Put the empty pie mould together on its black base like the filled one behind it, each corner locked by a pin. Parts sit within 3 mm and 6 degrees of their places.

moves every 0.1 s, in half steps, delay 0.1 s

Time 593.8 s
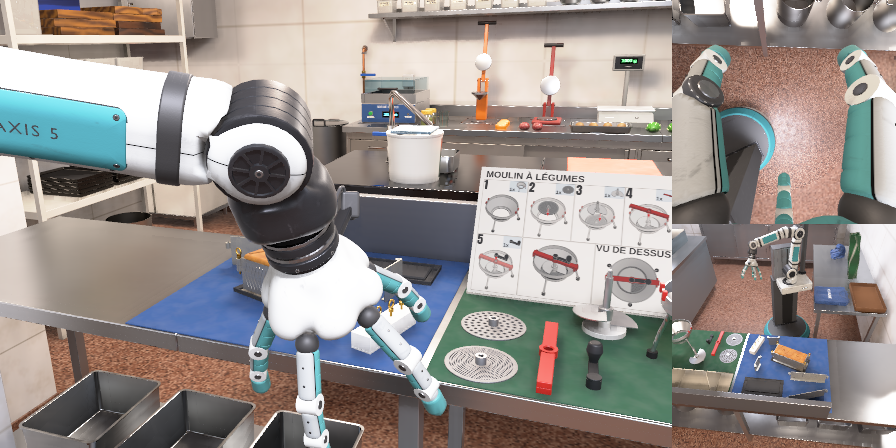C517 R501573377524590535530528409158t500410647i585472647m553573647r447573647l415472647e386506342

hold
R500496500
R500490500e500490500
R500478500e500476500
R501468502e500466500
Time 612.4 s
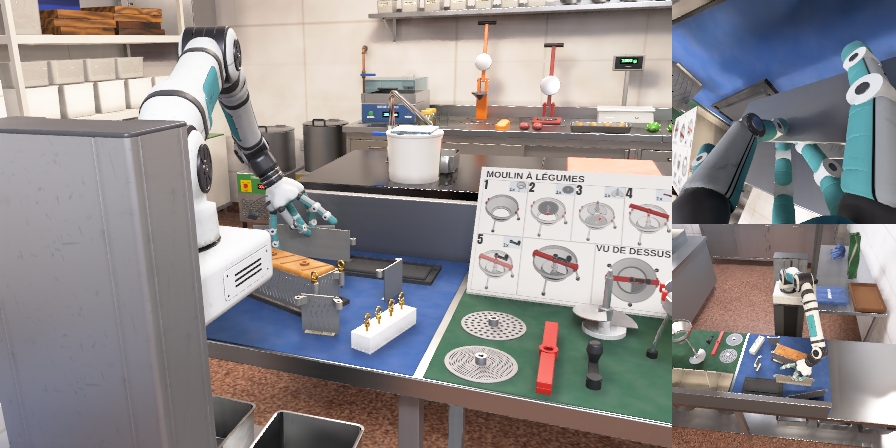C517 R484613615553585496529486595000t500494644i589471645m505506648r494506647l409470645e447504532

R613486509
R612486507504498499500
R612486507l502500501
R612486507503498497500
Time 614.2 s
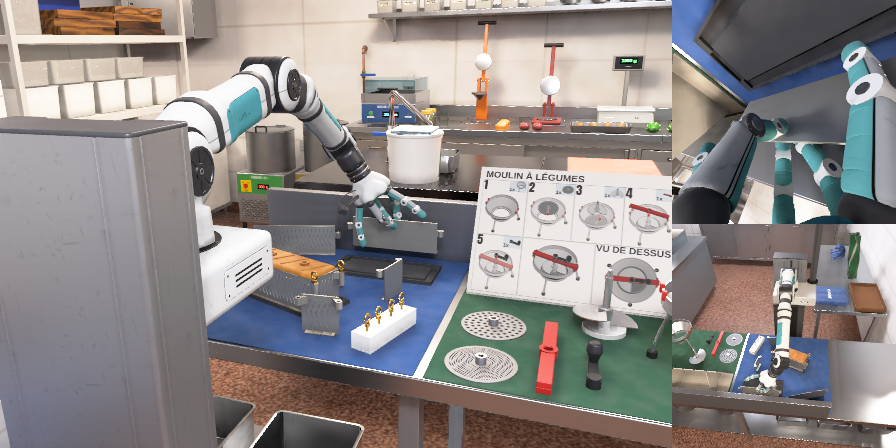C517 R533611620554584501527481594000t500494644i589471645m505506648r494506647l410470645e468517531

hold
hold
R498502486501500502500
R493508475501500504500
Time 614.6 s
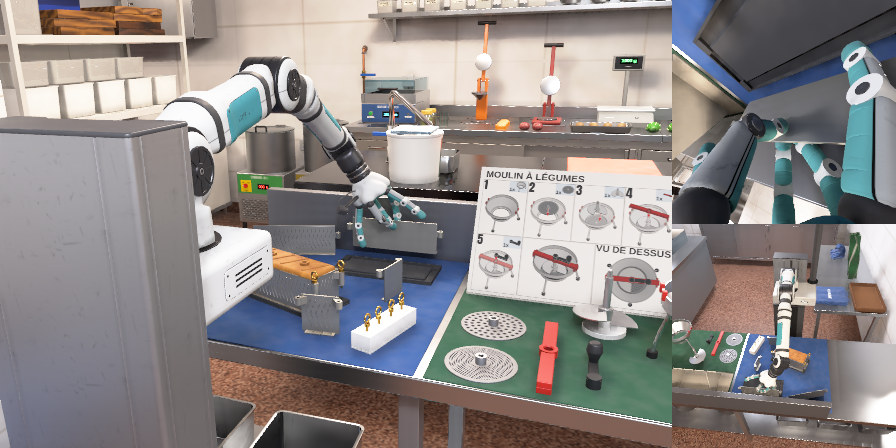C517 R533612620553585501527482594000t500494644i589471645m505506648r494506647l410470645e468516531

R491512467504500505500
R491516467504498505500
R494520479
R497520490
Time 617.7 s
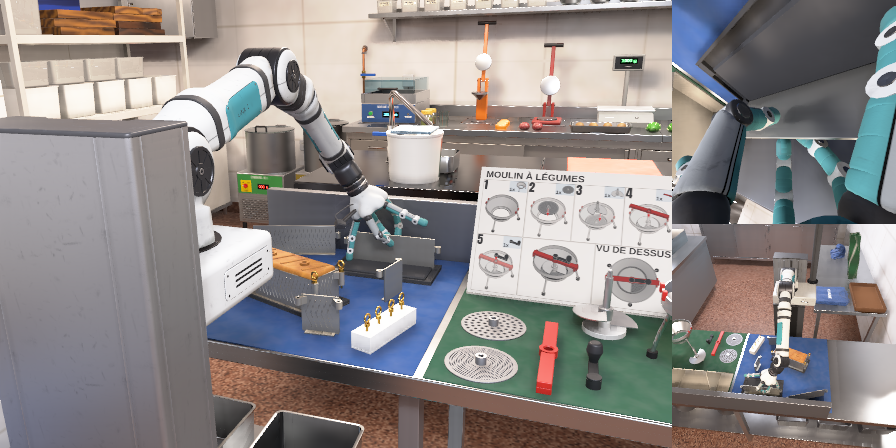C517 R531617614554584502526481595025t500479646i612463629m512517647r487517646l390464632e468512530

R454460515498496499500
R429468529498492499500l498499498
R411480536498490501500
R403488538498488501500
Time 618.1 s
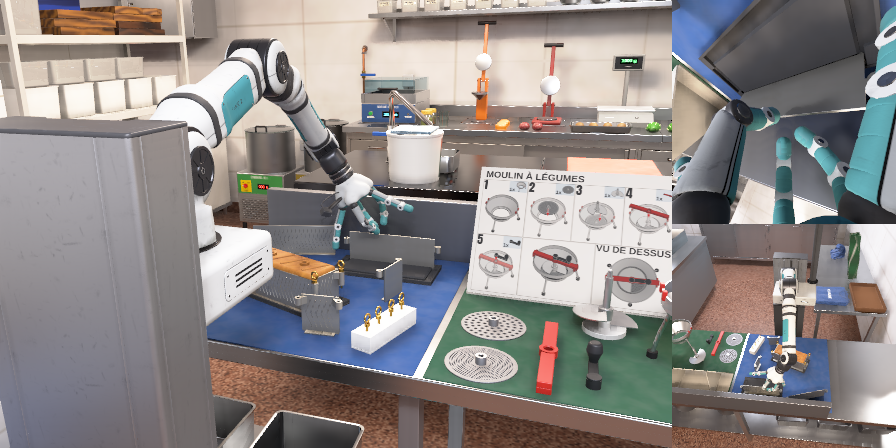C517 R517611620554584503521483596025t500479646i612463629m512517647r487517647l387463629e461509531

R403488538496488501500
R405488538496490501500
R405488538498490501500
R405488538498488501500
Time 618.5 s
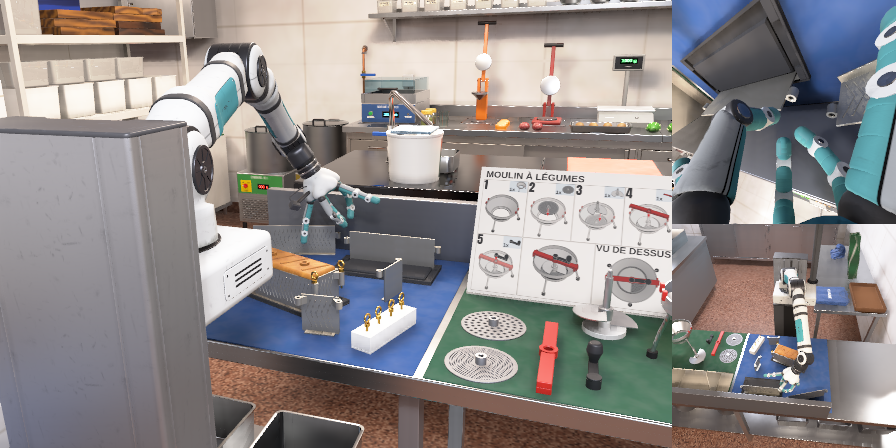C517 R496609629553584506514485598025t500479646i612463629m512517647r487517647l387463629e451512534

R405488538496488501500
R405488538496490501500
R407488537498490501500
R416496533498490501500
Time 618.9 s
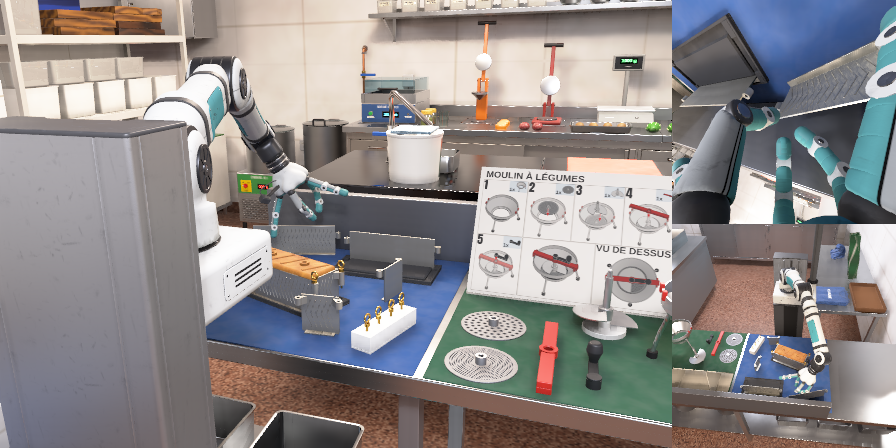C517 R476607638552585508506487599025t500479646i612463629m512517647r487517647l387463629e441519537

R432506526498490501500
R462516513
R488520501
R501514498
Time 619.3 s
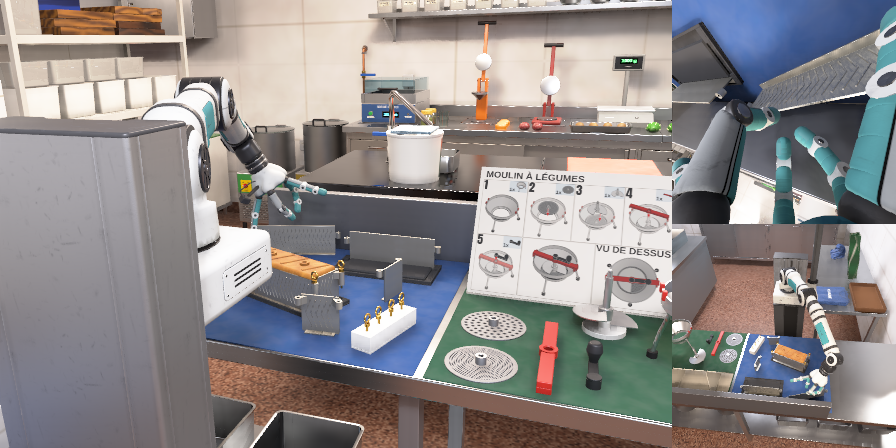C517 R466610642552585509502489599025t500479646i612463629m512517647r488517647l387463629e437527538

R501504498
hold
hold
R501508496t500503500m498497500r502497500
R503520495t500504500m497496500r503496500
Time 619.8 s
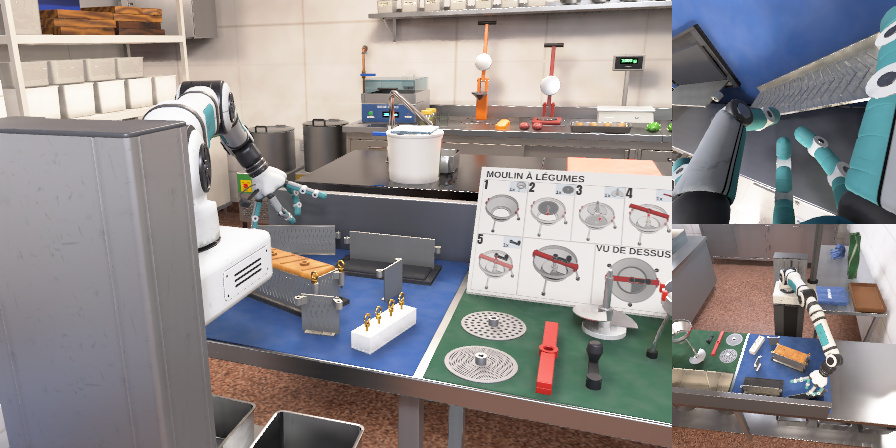C517 R466611642552585509501488599025t500479646i612463629m512517647r488517647l387463629e437528539

R503530495t500504500m497496500r503496500
R501532498t500504500m497496500r503496500
R501526498t500504500m497496500r503496500
R501520496t500504500m497496500r503496500
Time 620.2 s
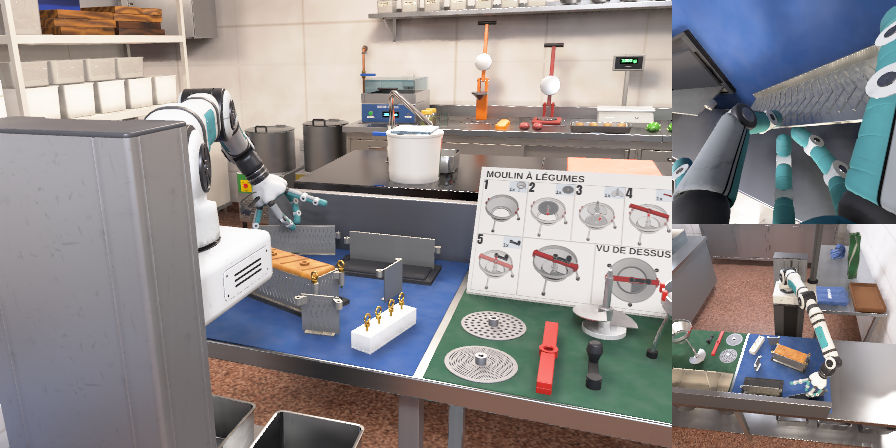C517 R466618642552585509502488599014t500485646i612463629m509512647r491512647l387463629e437533539

Rt500504501m497495500r503496500
Rt500504500m496495499r504495499
Rt500505500m495494501r504495500
R501498496t500506500m495494502r505494502
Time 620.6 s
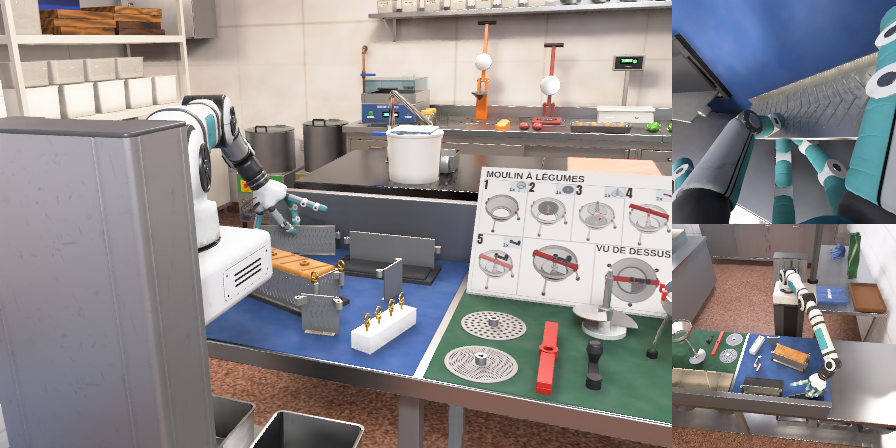C517 R466620642552585509502488599004t500490647i612463629m507508648r493508647l387463629e437534539

Rt500505497m494493497r507492499l501500501
Rt500516488i497501503m489486486r511486486l503501503
Rt500525478i495502504m483478476r517478475l506502505
Rt500529476i494502505m481477475r518478473l507503507
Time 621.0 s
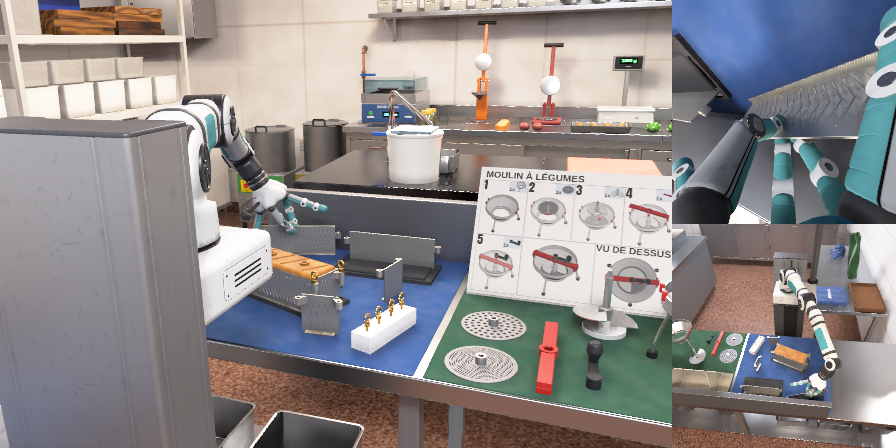C517 R466620642552585509501488599000t500492646i611464631m506505648r494505650l388463630e437534539

Rt500526479i494502505m482477477l506502505
Rt500524481i494502505r518477477l506502505
Ri494502504l506502505
Ri494502504l506502504
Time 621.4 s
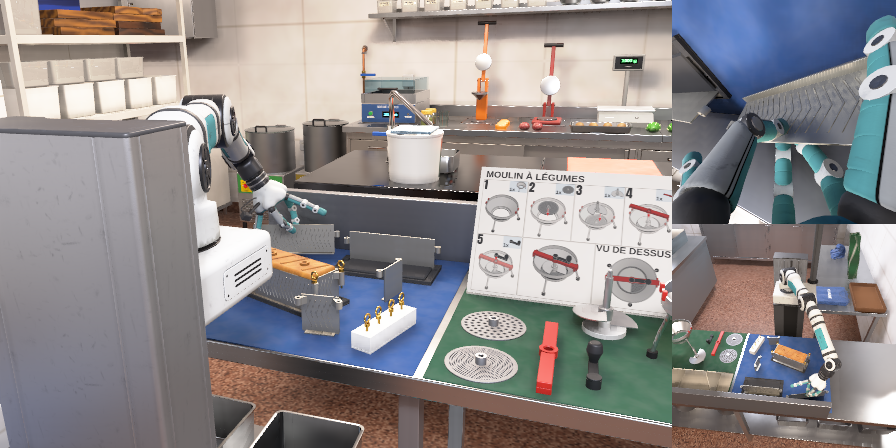C517 R466620642552585509501488599000t500495644i604466637m505507647r494507648l396466637e437534539

Ri494502504l504501502
R503494495i493502504l502501501
Ri493502504m483476477l504501503
Ri493502504l506502503
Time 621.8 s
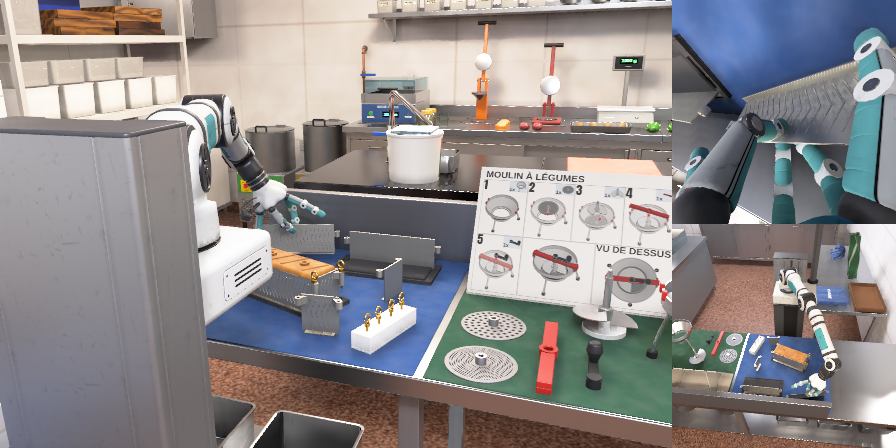C517 R466620642552585509501488599000t500495644i596469641m505507647r494507648l401468640e437533539

Ri495502503l504501502
Ri496501502l500500499
R501490496i498501501l502501501
R501478496
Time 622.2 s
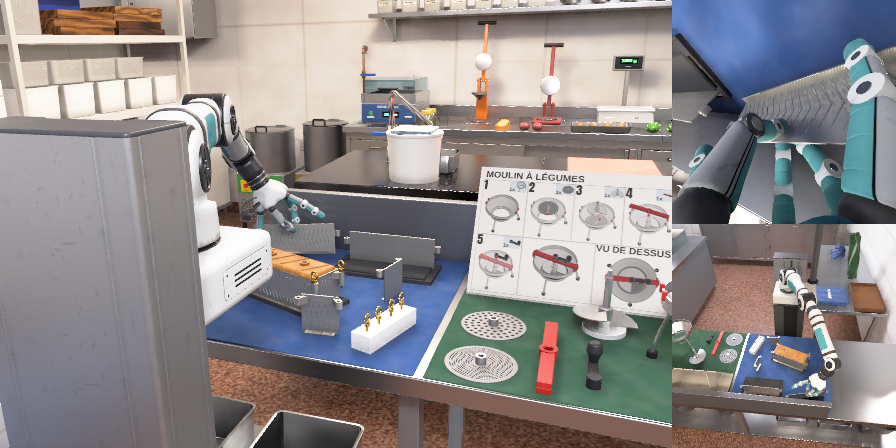C517 R466620642552585509501488599000t500495644i590471645m505507647r494507648l405469643e437533539

R508456491502502499500l505502502
R520434482502504499500
R533418470502506499500
R544412458502508499500
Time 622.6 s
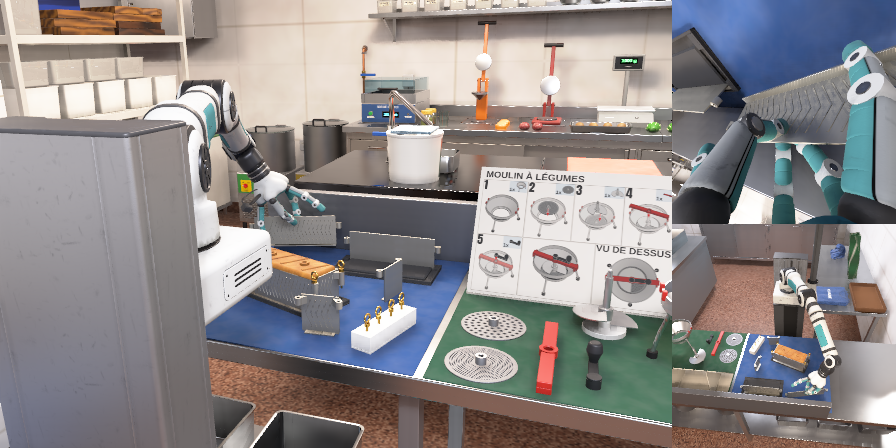C517 R469610640552585509503487599000t500495644i589471645m505507647r494507648l411471645e438519537

R558422448502510499500
R572446440502510501500
R579470434502508501500
R583486428502508499500
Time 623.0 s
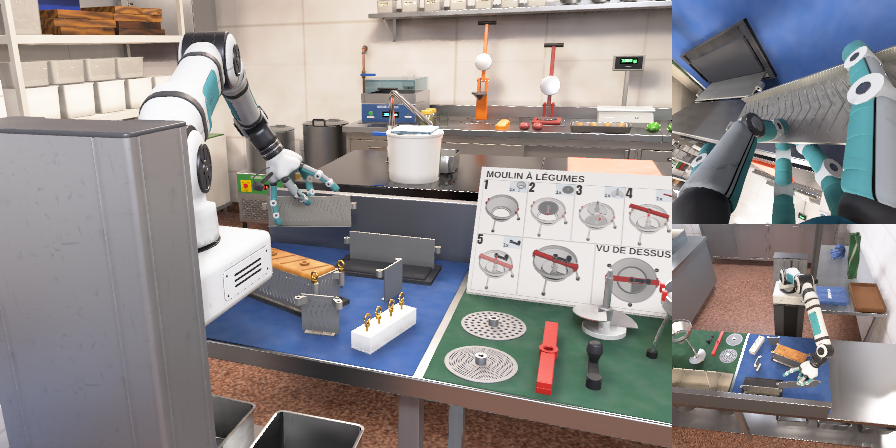C517 R482596629553585508510485598000t500495644i589471645m505507647r494507648l411471645e445500530

R585494427502510499500
R585496427502510499500
R585498427502510499500
R585500427502508499500
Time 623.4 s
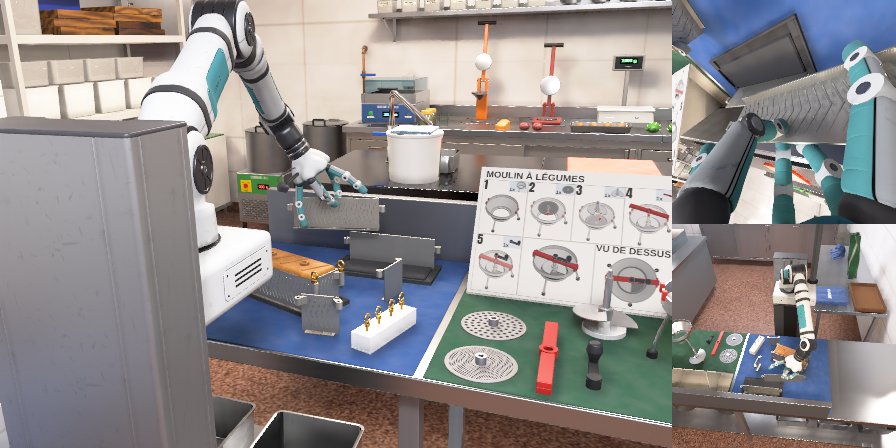C517 R500595614553584506516483597000t500495644i589471645m505507647r494507648l411471645e453490523

R582514431502508499500m483475476r517478478
R577534434502510499500
R566552441502510501500
R553560453502508499500
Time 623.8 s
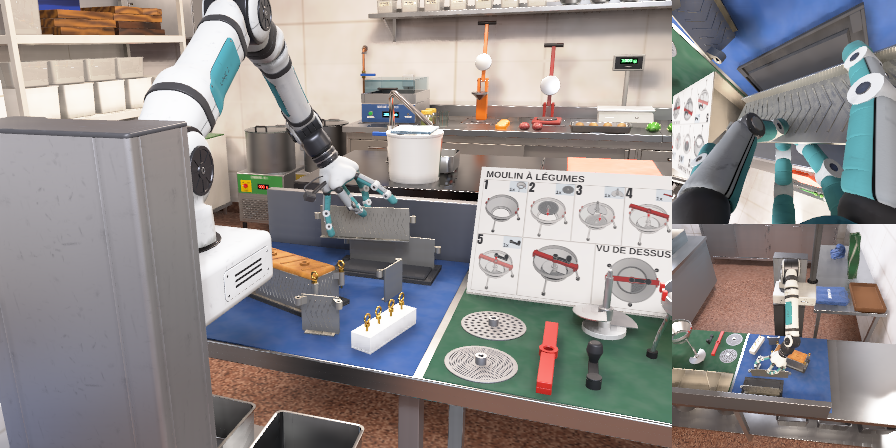C517 R517601600554584504522482596000t500495644i589471645m505507647r494507648l411471645e461487519

R536556467502504499500
R518542482502502499500
R504524493
hold
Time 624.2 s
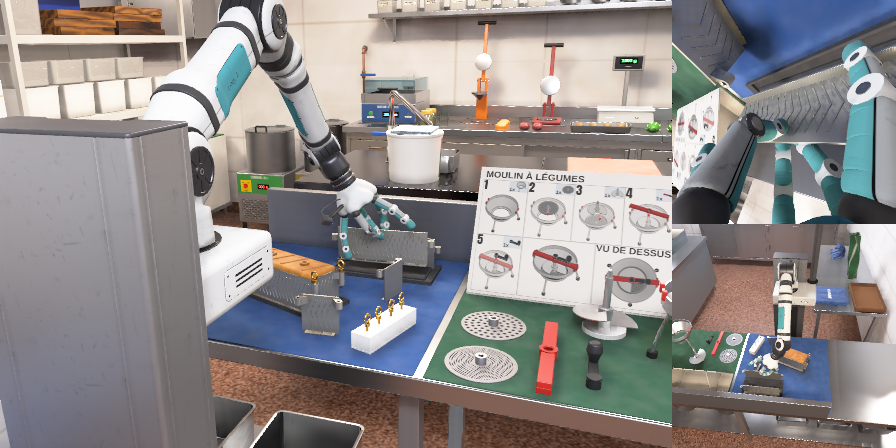C517 R523612595554584503525481595000t500495644i589471645m505507647r494507648l411471645e464491521

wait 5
R499498498
hold
hold
R501498498
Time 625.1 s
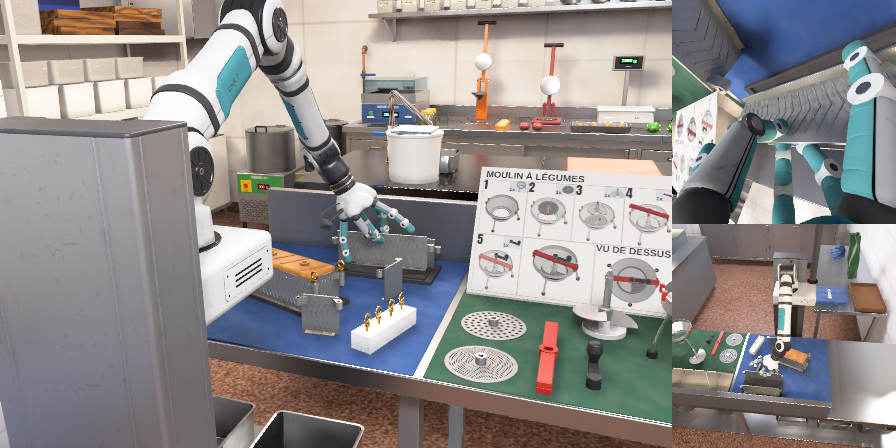C517 R523613595554584503525480595000t500495644i589471645m505507647r494507648l411471645e464491521

hold
Rm482475475r517479479
R501500498503500503500
R502504499504500505500
R502510499504500507500
R499514498504498507500
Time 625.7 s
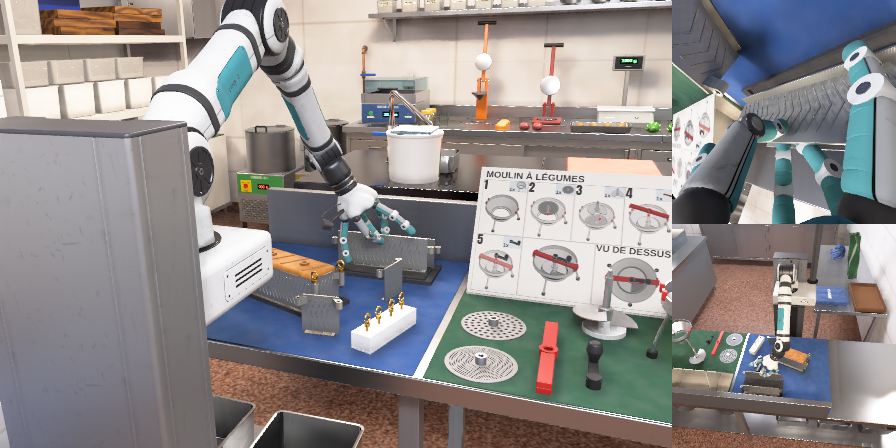C517 R523614595551586505526479594000t500495644i589471645m505507647r494507648l411471645e465492521

R499516498
R501516496
R503510497
R505504496
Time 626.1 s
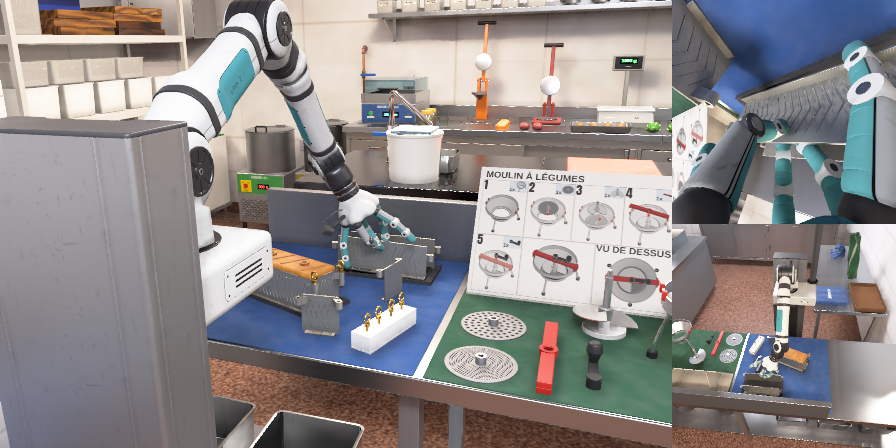C517 R523618595550587506525479594000t500495644i589471645m505507647r494507648l411471645e466493521

R503504497499500496500
R499506496
R497506497497500497500
R499504496
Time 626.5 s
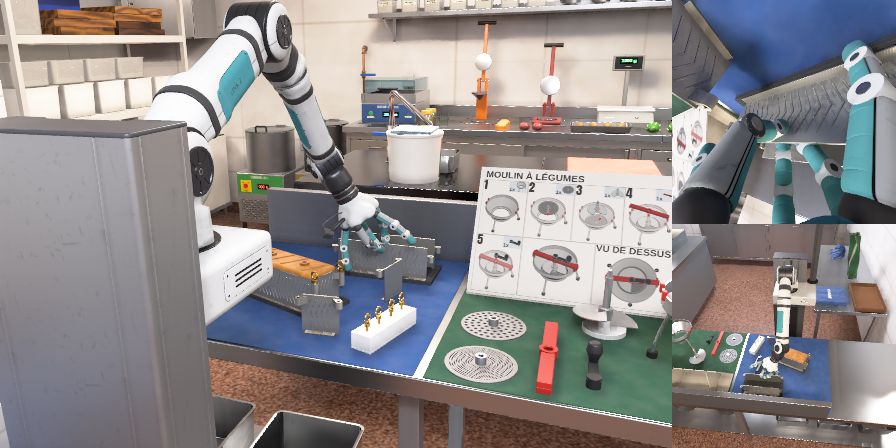C517 R523619595551586505525479595000t500495644i589471645m505507647r494507648l411471645e466495522

R499502496499500498500
hold
hold
hold
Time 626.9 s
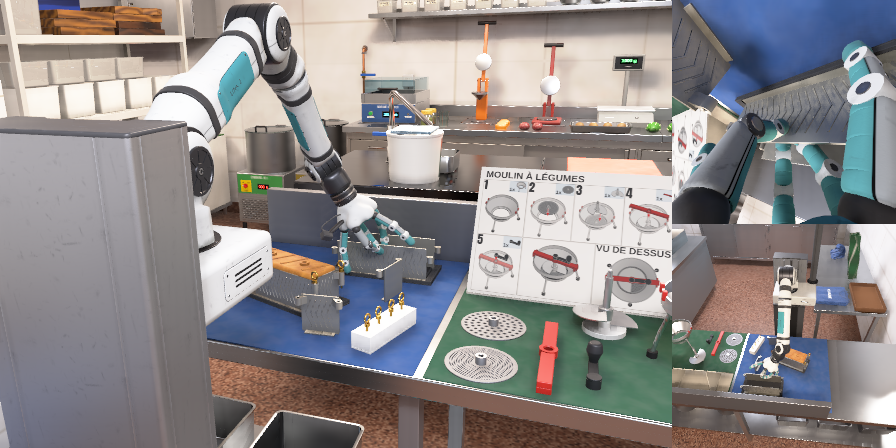C517 R523620595552585505525480595000t500495644i589471645m505507647r494507648l411471645e465495523

Rt499518487m486479482r513484486
R501498498t500506496m495492495r505494496
Rt500499500m500501500r500501500
hold
Rm500500499r500500499
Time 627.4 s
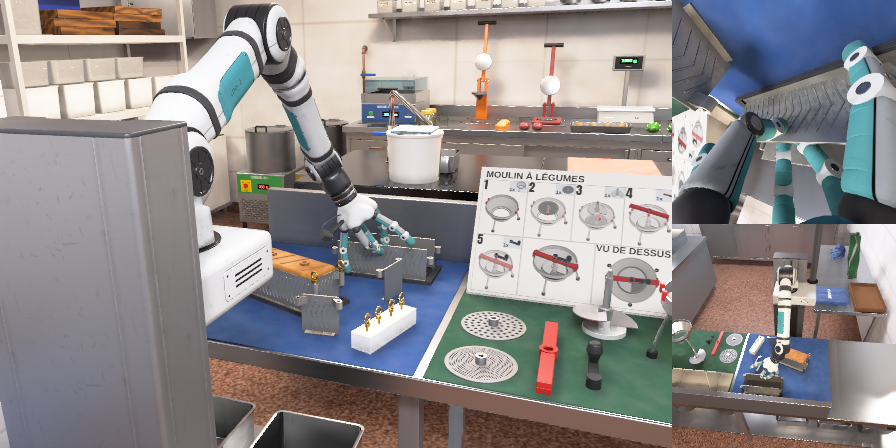C517 R523620595552585505525480595004t500493644i589471645m506509648r492509648l411471645e465495523

Rt500500499m500500499r500500499
R501498498t500497500i502499499m501501499r499502499l498499499
Rt500491501i509497495m504505499r497505499l491497496
Rt500485501i515495491m505507499r495507499l487496493
Rt500489502i515495490m505507500l487496492
Rt500495501i513496490l488496491
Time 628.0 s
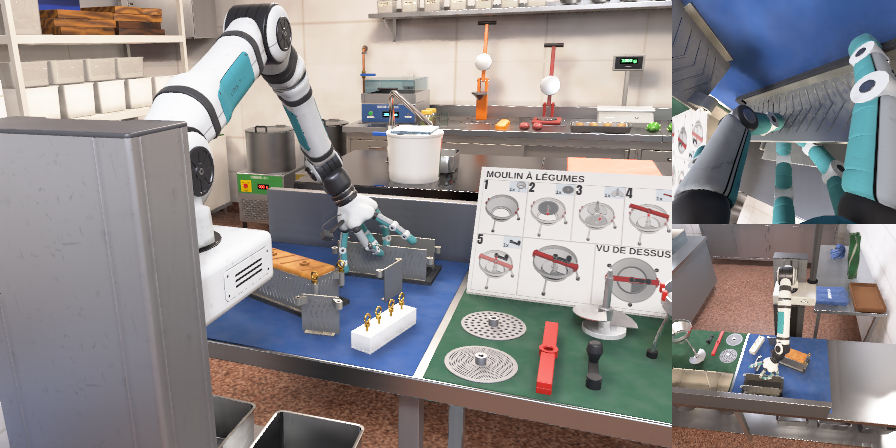C517 R523620595552585505525480595020t500481645i600468639m510514646r489514647l401468640e466495523

Ri509497493r499502500l489496491
hold
R501496498i504499497l495498496
R501494498
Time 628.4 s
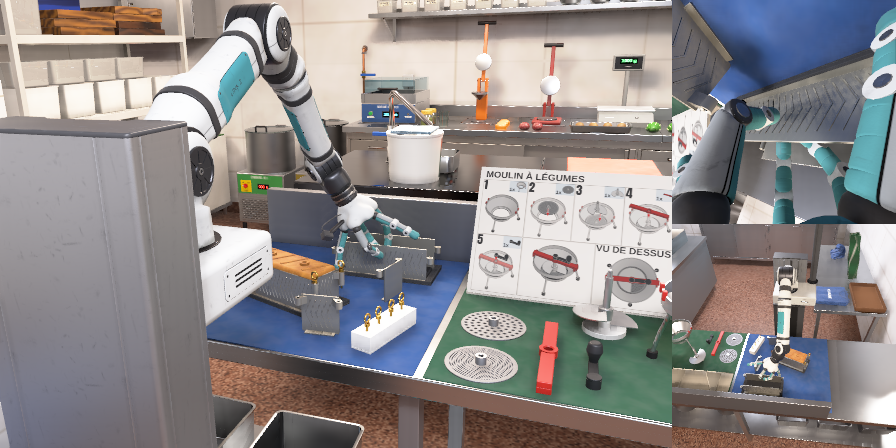C517 R523620595552585505525480595026t500479646i611464630m512517647r487517647l389464631e465495523

R501490498t500500501
R501484496
R501474496
R499466498
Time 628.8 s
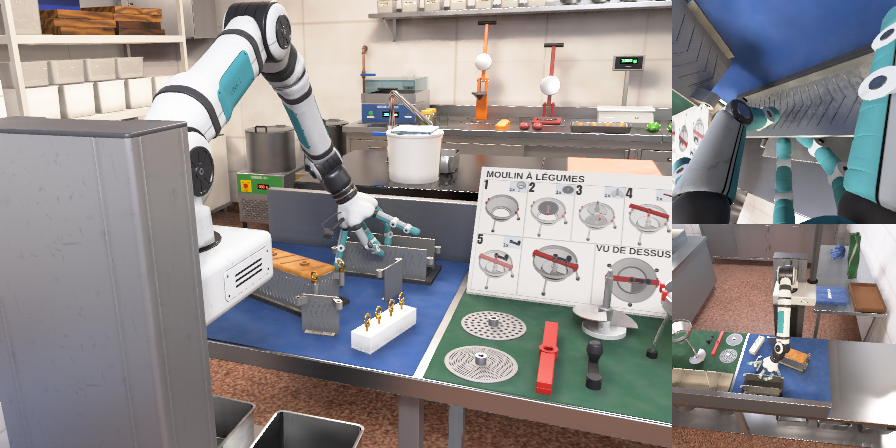C517 R523617595552585505524480595026t500479647i613464629m512517647r487517647l387463629e465493522

R499468498
R499478498
R501490498
hold
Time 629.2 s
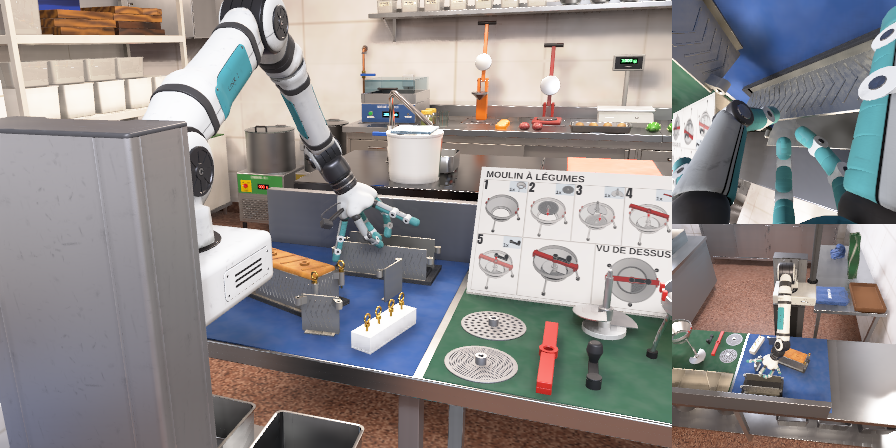C517 R523612595552585505524480595026t500479647i613464629m512517647r487517647l387463629e464490520

hold
R501494498
R501484498e501488502
R501470498e501474502
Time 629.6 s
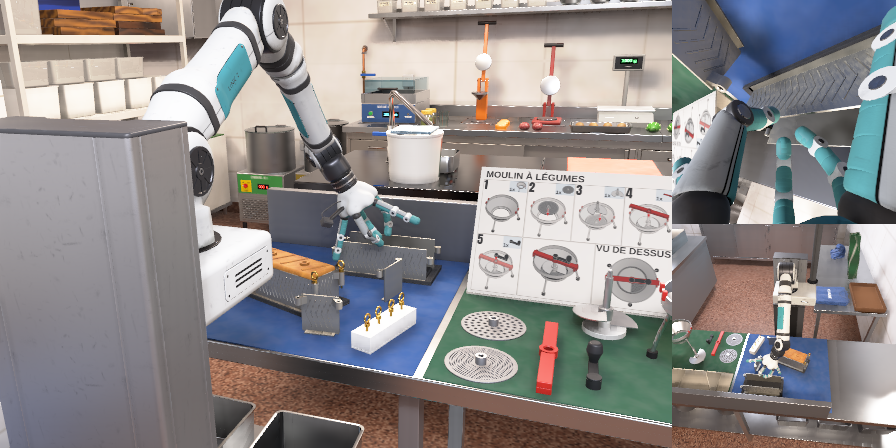C517 R523611595552585505524480595026t500479647i613464629m512517647r487517647l387463629e464489520

R501456498e501462502
R501448496e499456498
R499446496e499456498
R499454498e500460500
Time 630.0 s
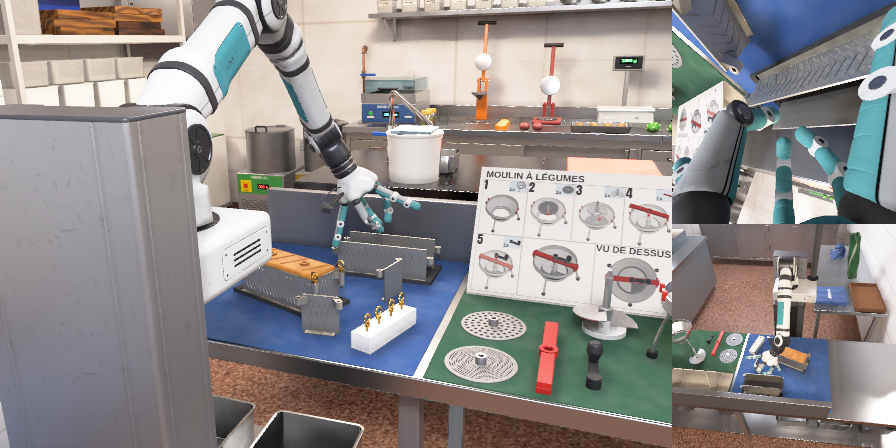C517 R523600595552585505525480595026t500479647i613464629m512517647r487517647l387463629e464480519

R501458498e501462502
R501460498e501462502
R501458498e501462502
R501456498e501462502
